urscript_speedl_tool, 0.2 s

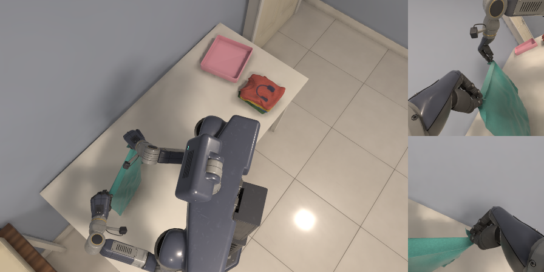R -310 1396 585, -19 96 22, -62 -29 73, 0, tips 14 36 125, 21 49 125, 4 48 125, -13 47 121, -28 49 109. L -380 1400 334, -3 85 53, 5 53 -84, 0, tips 14 -36 125, 22 -48 125, 4 -49 126, -13 -47 122, -27 -49 109. Base. Camera 1747, 2 91 41, 100 -2 0

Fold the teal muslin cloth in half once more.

speedl(in_tool([0.037, 0.046, 0.041, 0.12, -0.07, 0.19]), a=5) # right
rq_move(254) # right
set_thumb([0.000, 0.000, 0.000]) # right
set_index([0.000, 0.000, 0.000]) # right
set_middle([0.000, 0.000, 0.000]) # right
set_ring([0.000, 0.000, 0.000]) # right
set_little([0.000, 0.000, 0.000]) # right
speedl(in_tool([-0.069, -0.011, 0.040, 0.00, 0.00, 0.00]), a=5) # left
rq_move(255) # left
set_thumb([0.000, 0.000, 0.000]) # left
set_index([0.000, 0.000, 0.000]) # left
set_middle([0.000, 0.000, 0.000]) # left
set_ring([0.000, 0.000, 0.000]) # left
set_little([0.000, 0.000, 0.000]) # left
set_base([0.000, 0.000, 0.00])
